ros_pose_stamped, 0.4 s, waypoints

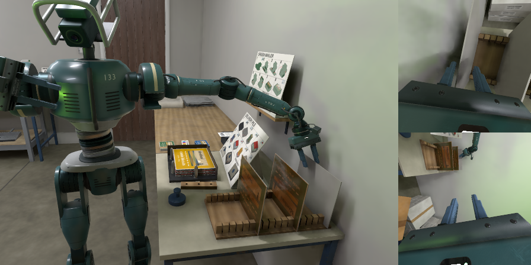R 385 -73 521, 13 94 -30, -16 32 93, 33. L 347 801 206, 39 21 -90, -19 -94 -30, 40. Base. Camera 1030 38 651, -87 34 -34, 35 93 4
right_pose: {position: {x: 0.3846, y: -0.0730, z: 0.5211}, orientation: {x: -0.028, y: 0.806, z: 0.583, w: 0.101}}
right_gripper: {position: 0.0329}
left_pose: {position: {x: 0.3470, y: 0.8007, z: 0.2059}, orientation: {x: -0.966, y: 0.122, z: -0.186, w: 0.132}}
left_gripper: {position: 0.0401}
base: {forward: 0.0000, left: 0.0000, turn_left: 0.000}

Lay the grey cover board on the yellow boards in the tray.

right_pose: {position: {x: 0.3849, y: -0.0734, z: 0.5216}, orientation: {x: -0.026, y: 0.806, z: 0.583, w: 0.103}}
left_pose: {position: {x: 0.3460, y: 0.8005, z: 0.2055}, orientation: {x: -0.966, y: 0.122, z: -0.186, w: 0.133}}
left_gripper: {position: 0.0001}
base: {forward: -0.0001, left: -0.0002, turn_left: 0.000}
